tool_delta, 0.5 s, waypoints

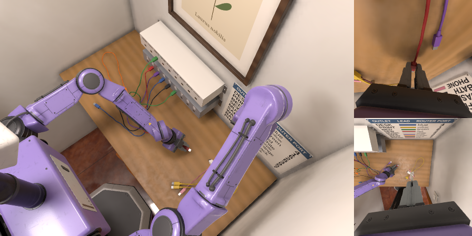R 196 676 244, 3 100 3, 76 0 -65, 4. L 50 1174 369, 54 84 -7, 53 -27 81, 14. Base. Camera 1220, 1 91 40, 100 -1 0

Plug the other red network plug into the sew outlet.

R500500500500500500496 L632420366495549455486 B500500500
